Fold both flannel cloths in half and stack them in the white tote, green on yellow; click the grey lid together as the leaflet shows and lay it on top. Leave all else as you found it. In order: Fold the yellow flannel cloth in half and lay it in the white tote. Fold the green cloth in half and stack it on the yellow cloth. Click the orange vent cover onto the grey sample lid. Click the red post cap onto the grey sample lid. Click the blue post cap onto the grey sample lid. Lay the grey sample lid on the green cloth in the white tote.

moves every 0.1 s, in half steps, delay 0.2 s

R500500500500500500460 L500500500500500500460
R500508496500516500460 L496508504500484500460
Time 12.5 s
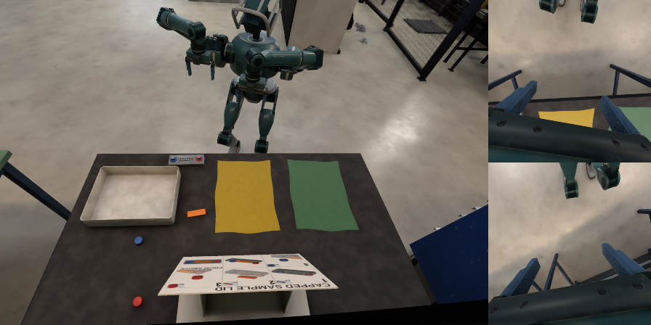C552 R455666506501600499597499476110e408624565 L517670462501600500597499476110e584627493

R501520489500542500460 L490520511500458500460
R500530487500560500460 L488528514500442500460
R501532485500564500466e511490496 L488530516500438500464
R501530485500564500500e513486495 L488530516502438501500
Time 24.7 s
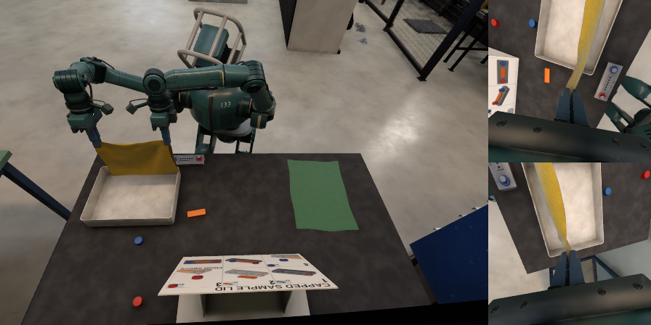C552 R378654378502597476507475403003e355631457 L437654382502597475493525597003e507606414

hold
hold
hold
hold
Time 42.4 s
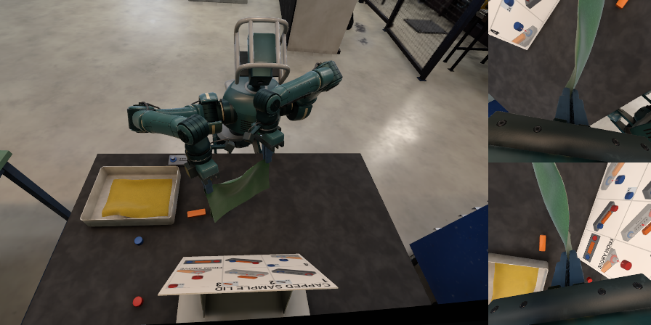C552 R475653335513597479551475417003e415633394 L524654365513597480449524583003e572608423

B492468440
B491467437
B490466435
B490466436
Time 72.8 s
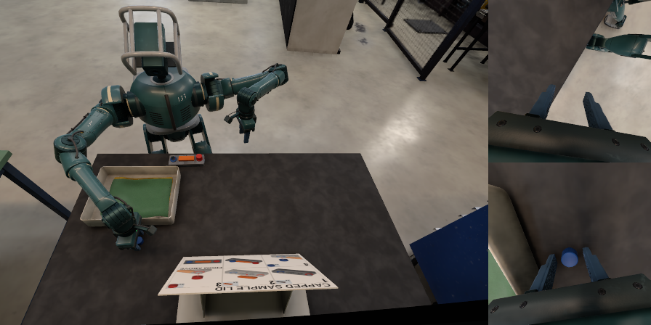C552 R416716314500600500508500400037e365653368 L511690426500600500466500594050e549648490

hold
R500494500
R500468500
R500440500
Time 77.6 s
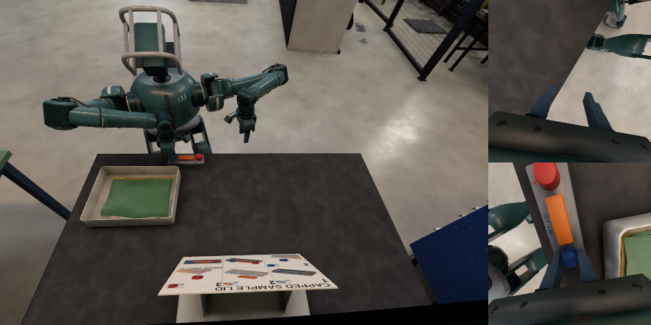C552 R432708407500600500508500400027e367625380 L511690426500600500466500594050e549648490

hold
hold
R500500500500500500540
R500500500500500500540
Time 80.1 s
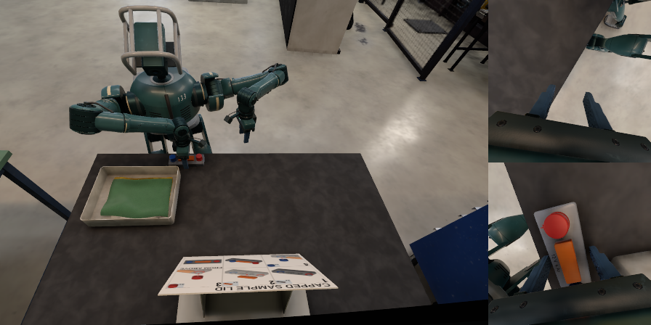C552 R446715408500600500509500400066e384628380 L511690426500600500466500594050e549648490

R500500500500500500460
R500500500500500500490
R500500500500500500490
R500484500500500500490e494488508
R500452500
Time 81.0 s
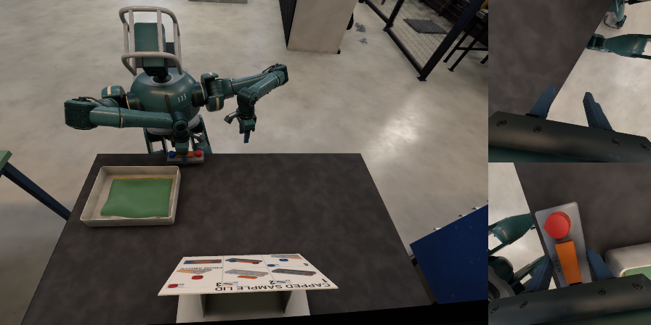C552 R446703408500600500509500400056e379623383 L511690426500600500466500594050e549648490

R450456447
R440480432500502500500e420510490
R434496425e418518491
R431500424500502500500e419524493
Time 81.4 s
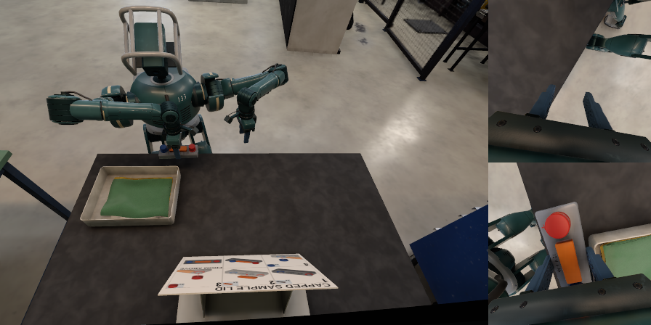C552 R438691399501600500508500400056e364623382 L511690426500600500466500594050e549648490

R432500422e421528497
R433498423500502500500e428528500
R432498422e434530503
R433498423499502502500e441528507
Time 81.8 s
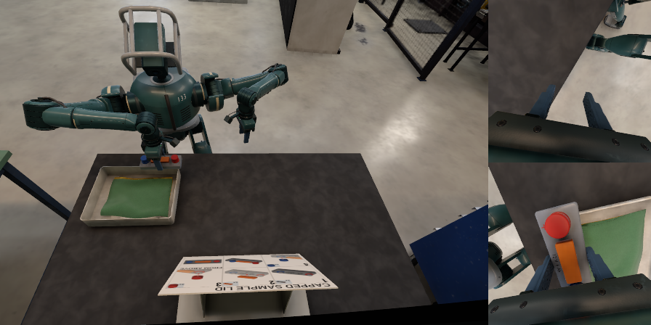C552 R423691382501600500507500400056e346629381 L511690426500600500466500594050e549648490

R438508427499504502500e448528506
R443522434e458530504
R458542450e469528500
R478562476
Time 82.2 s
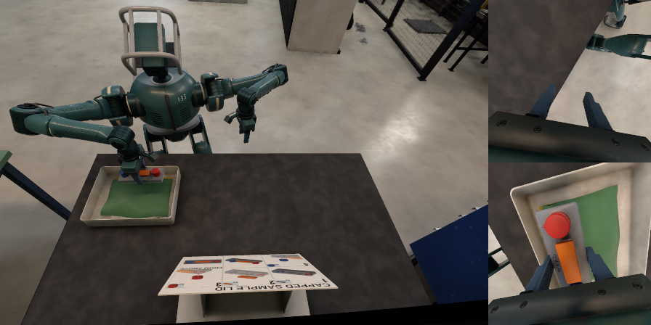C552 R408692365500600500505500400056e334636382 L511690426500600500466500594050e549648490

R495566493
R500560500
R500548500
R500536500501500498500
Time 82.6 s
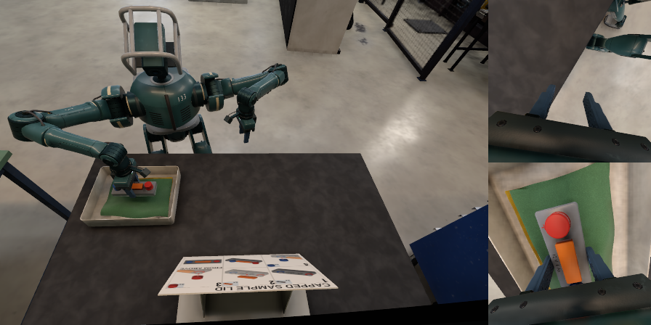C552 R404706360499600500504500400056e332642380 L511690426500600500466500594050e549648490

R502522501
R502510501
hold
hold
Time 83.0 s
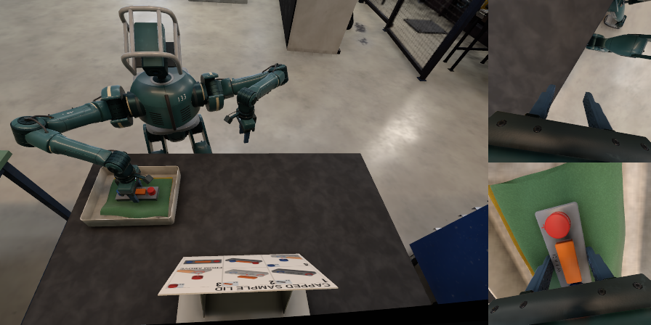C552 R404713360500600500504500400056e332644379 L511690426500600500466500594050e549648490

hold
hold
hold
R500500500500500500513
hold
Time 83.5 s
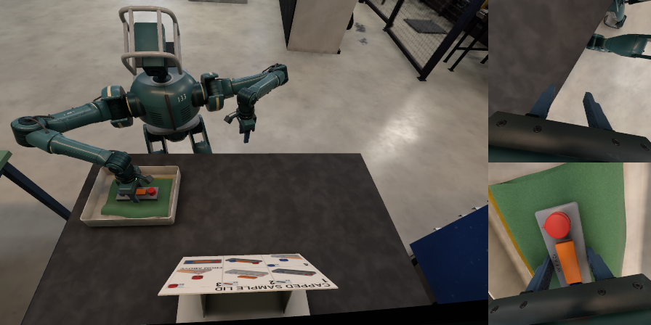C552 R404713360500600500504500400056e332644379 L511690426500600500466500594050e549648490

hold
hold
R500494500
R500466500
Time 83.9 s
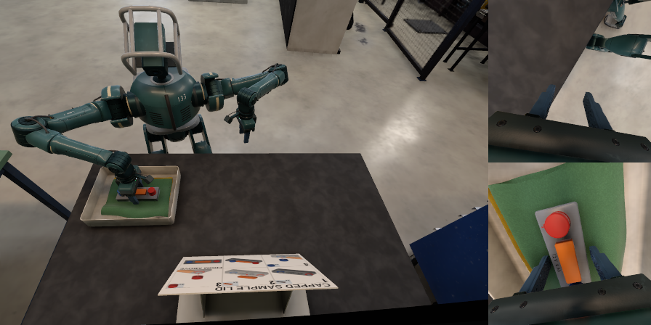C552 R404713360500600500504500400069e332644379 L511690426500600500466500594050e549648490

R497436501e495472515
R496420503
R487420509
R462436528
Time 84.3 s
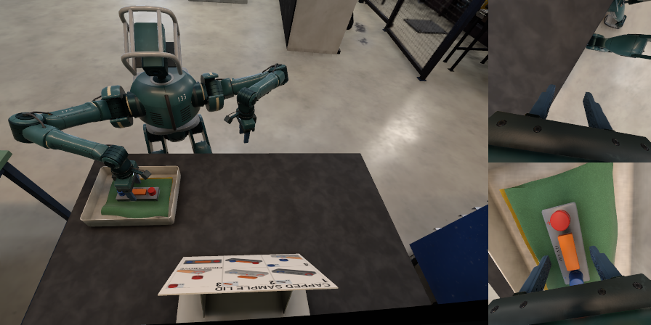C552 R403701361500600500504500400069e331640382 L511690427500600500466500594050e549648490

R439450548
R427462558
R424468559
R428474556e434524552
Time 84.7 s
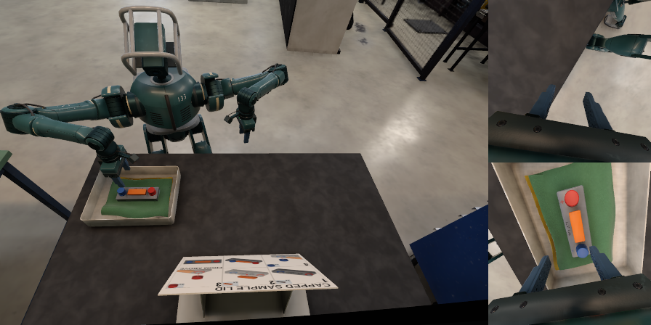C552 R391688370500600500504500400069e319640390 L511690426500600500466500594050e549648490

R439478546
R464488527
hold
hold
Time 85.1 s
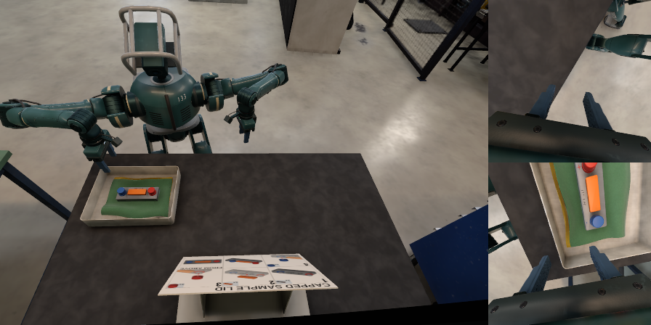C552 R379684379500600499504499400069e308645399 L510690427500600500466500594050e549648490

hold
hold
hold
hold
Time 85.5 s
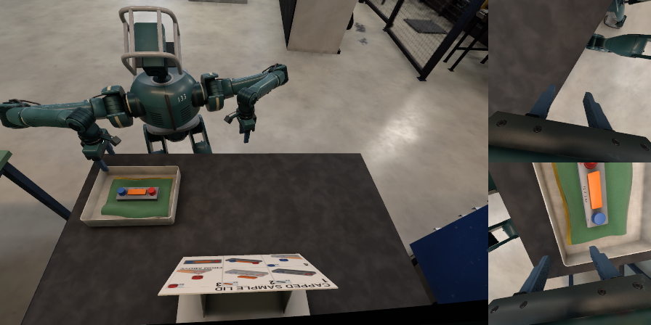C552 R379684379500600500504500400069e308645399 L511690426500600500466500594050e549648490

hold
hold
hold
hold
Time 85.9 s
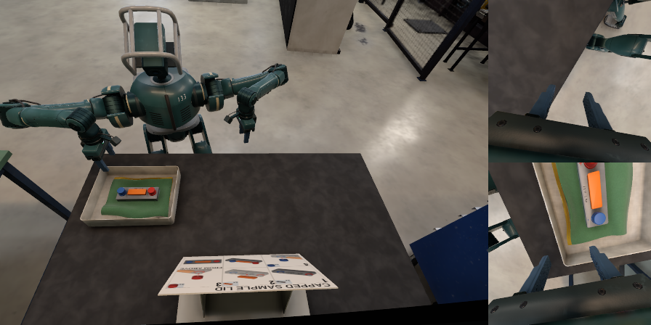C552 R379684379500600500504500400069e308645399 L511690426500600500466500594050e549648490

hold
hold
hold
hold
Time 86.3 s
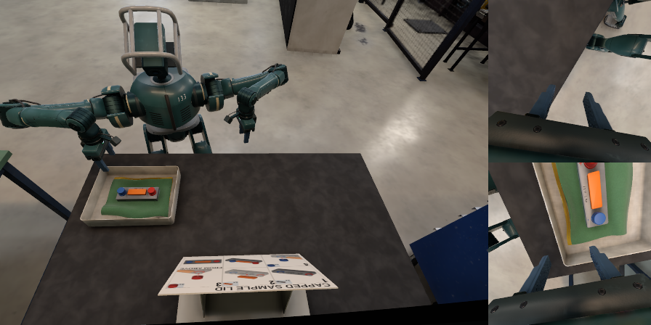C552 R379684379500600500504500400069e308645399 L511690426500600500466500594050e549648490

done
